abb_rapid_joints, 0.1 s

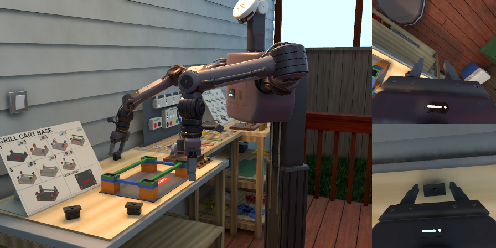R joints 86 64 -120 57 -45 3 -46, 527 -631 55, 24 -24 -94, -70 -72 1, 81. L joints 117 62 -123 112 -77 8 122, 438 303 196, 0 0 -100, 25 97 0, 52. Torso joints 799. Base. Camera 837 1401 564, -32 -93 -18, -94 33 0
T_ROB_R: MoveAbsJ [85.6,64.3,-120.5,56.7,-44.7,2.8,-45.8], vmax, fine, tool0;
T_ROB_R: g_MoveTo 81.0;
T_ROB_L: MoveAbsJ [116.5,61.7,-122.8,111.6,-76.9,7.9,122.5], vmax, fine, tool0;
T_ROB_L: g_MoveTo 52.4;
Set_torso [799.2];
Set_base [0.0,0.0,0.0];

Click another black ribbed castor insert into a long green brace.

T_ROB_R: MoveAbsJ [85.5,64.3,-120.5,56.7,-44.7,2.8,-45.8], vmax, fine, tool0;
T_ROB_R: g_MoveTo 48.0;
